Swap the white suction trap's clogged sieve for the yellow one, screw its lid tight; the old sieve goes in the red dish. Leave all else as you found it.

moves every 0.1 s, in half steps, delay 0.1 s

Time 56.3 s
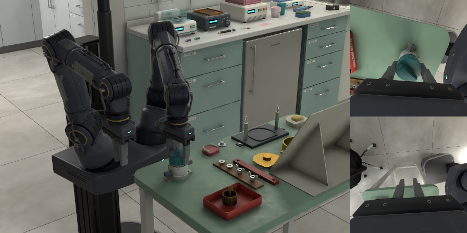C523 R460679589501600500441501580023e410608649 L502703636501600499434501575061e489615708

L499500501501608499500
L499500501501610499500
L500500503501610499500
L500500503501608499500
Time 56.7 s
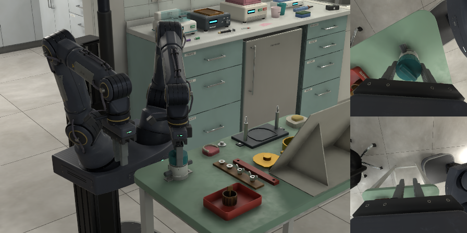C523 R460679589501600500441501580023e410608649 L502703636500600499509501600061e497615709

L500500503501608499500
L500500503501608499500
L500500503501606499500
L500500503501610499500
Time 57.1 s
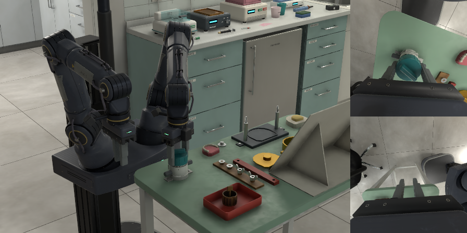C523 R460679589501600500441501580023e410608649 L502703635500600499578501562061e504617709

L500500503500608497500
L500500503500606497500
L500500503500606497500
L500500503500606497500
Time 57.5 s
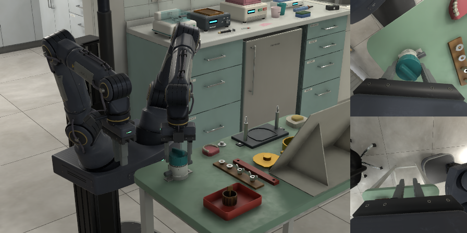C523 R460679589501600500441501580023e410608649 L501704635499600500599501485061e511619709

L500500503500608497500
L500500503500608497500
L500500503500608497500
L500500503499608499500
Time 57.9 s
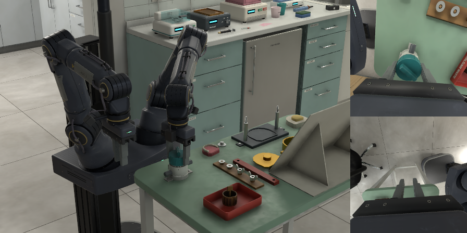C523 R460679589501600500441501580023e410608649 L501704636500600500565501424061e516621709

L500500503499610499500
L500500503499606499500
L500500503499606499500
L501500501499608499500
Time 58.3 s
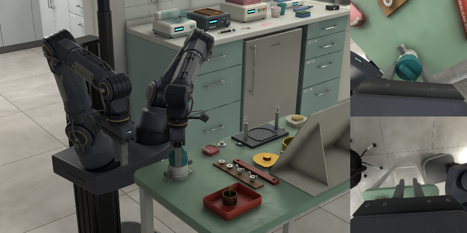C523 R460679589501600500441501580023e410608649 L501704636500600501479501402061e523625708

L501500501499606499500
L501500501499608499500
L501500501497608500500
L501500501499600501500
